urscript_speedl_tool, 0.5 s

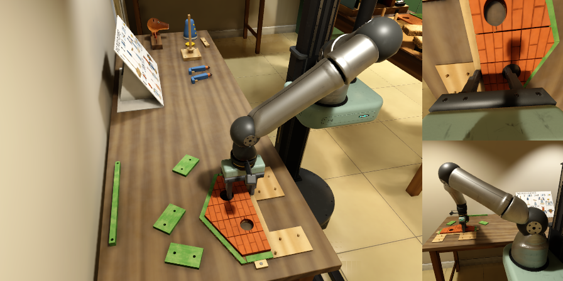R 83 669 578, 0 100 0, -98 0 -20, 57. Base. Camera 690, 0 63 77, 100 0 0

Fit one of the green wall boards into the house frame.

speedl(in_tool([0.000, 0.002, -0.042, 0.00, 0.01, 0.00]), a=5)
rq_move(132)
set_base([0.000, 0.000, 0.000])
